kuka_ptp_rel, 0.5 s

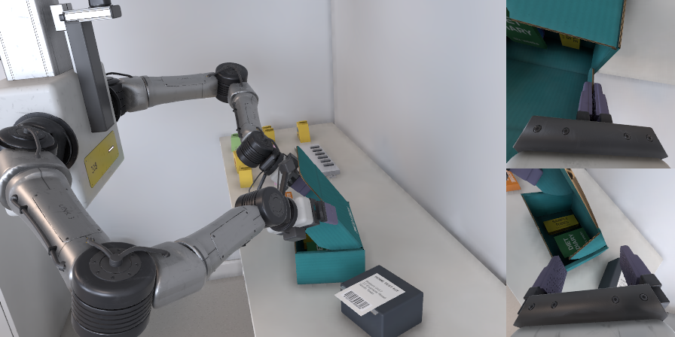R joints 67 53 -82 113 -131 31 -3, 560 -143 180, 58 61 -54, 81 -40 43, 88. L joints 88 31 -112 112 31 -70 102, 567 101 144, 72 -1 -70, -1 100 -3, 2. Torso joints 347. Base. Camera 494 -984 657, -5 92 -38, 100 1 -10

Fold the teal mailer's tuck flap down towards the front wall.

R: PTP_REL {A1 12.25, A2 -1.19, A3 -15.73, A4 -7.34, A5 39.54, A6 -11.33, A7 -48.43}
R: GRIP(92.1)
L: PTP_REL {A1 0.10, A2 0.04, A3 0.04, A4 0.08, A5 0.11, A6 -0.04, A7 -0.05}
L: GRIP(0.0)
SET_torso({t1 -1.0})
